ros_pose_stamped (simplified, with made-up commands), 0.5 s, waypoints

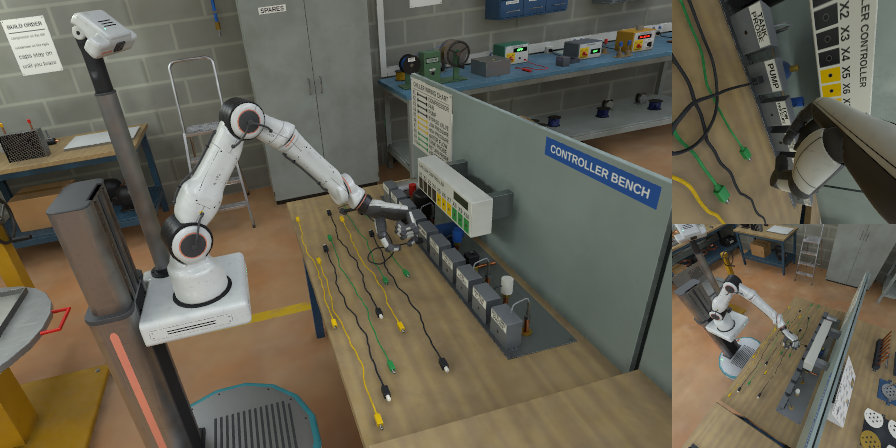R 709 64 99, 17 -59 -79, 97 22 4, 11, tips 25 44 154, 25 90 157, 9 61 105, -14 57 94, -31 56 84. Base. Camera 278 -1170 912, 15 87 -47, 97 -22 -11
pose: {position: {x: 0.7091, y: 0.0641, z: 0.0987}, orientation: {x: 0.595, y: 0.735, z: -0.188, w: 0.266}}
gripper: {position: 0.0106}
thumb: {thumb_x: 0.0247, thumb_y: 0.0435, thumb_z: 0.1545}
index: {index_x: 0.0248, index_y: 0.0896, index_z: 0.1566}
middle: {middle_x: 0.0092, middle_y: 0.0612, middle_z: 0.1049}
ring: {ring_x: -0.0141, ring_y: 0.0572, ring_z: 0.0940}
little: {little_x: -0.0307, little_y: 0.0557, little_z: 0.0842}
base: {forward: 0.0000, left: 0.0000, turn_left: 0.000}

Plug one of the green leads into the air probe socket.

pose: {position: {x: 0.7059, y: 0.0486, z: 0.0891}, orientation: {x: 0.642, y: 0.708, z: -0.195, w: 0.219}}
gripper: {position: 0.0102}
thumb: {thumb_x: 0.0248, thumb_y: 0.0436, thumb_z: 0.1545}
index: {index_x: 0.0246, index_y: 0.0889, index_z: 0.1565}
middle: {middle_x: 0.0092, middle_y: 0.0613, middle_z: 0.1051}
ring: {ring_x: -0.0142, ring_y: 0.0571, ring_z: 0.0933}
little: {little_x: -0.0304, little_y: 0.0556, little_z: 0.0843}
